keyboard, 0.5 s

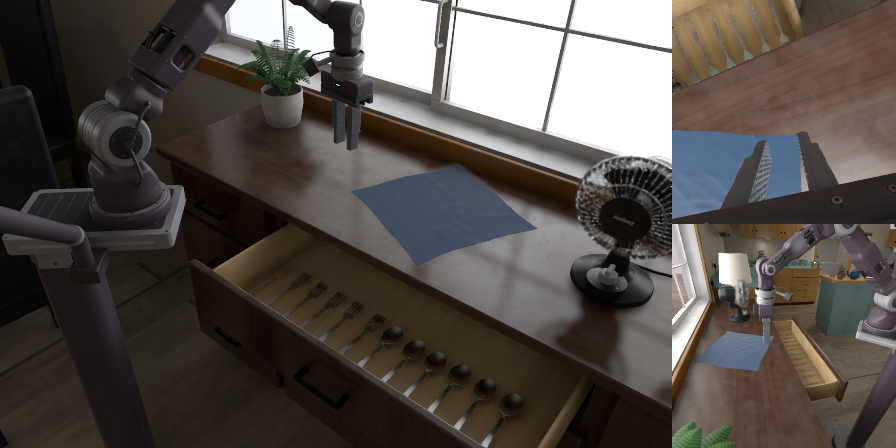R 23 543 1102, 0 100 0, -64 0 77, 32. Camera 856, 0 57 82, 100 0 0

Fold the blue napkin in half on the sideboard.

> d12 f61 w37 q17
